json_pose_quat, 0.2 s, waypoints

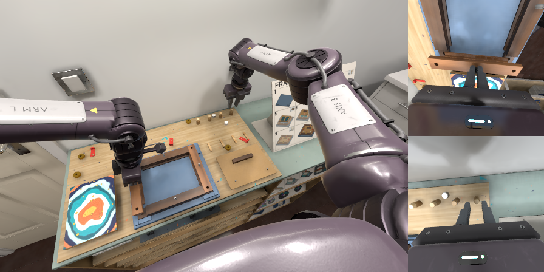R 672 -378 82, 14 0 -99, 1 -100 0, 26. L 429 110 103, 1 24 -97, -100 -1 -1, 5. Base. Camera 128 -28 632, 58 -22 -78, -35 -94 0
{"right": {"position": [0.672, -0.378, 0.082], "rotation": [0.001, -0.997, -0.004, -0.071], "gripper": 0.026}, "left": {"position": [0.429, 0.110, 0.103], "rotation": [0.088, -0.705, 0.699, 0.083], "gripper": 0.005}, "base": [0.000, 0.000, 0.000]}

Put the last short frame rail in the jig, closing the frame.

{"right": {"position": [0.672, -0.378, 0.081], "rotation": [0.001, -0.998, -0.004, -0.070]}, "left": {"position": [0.429, 0.110, 0.102], "rotation": [0.088, -0.705, 0.699, 0.084], "gripper": 0.000}}
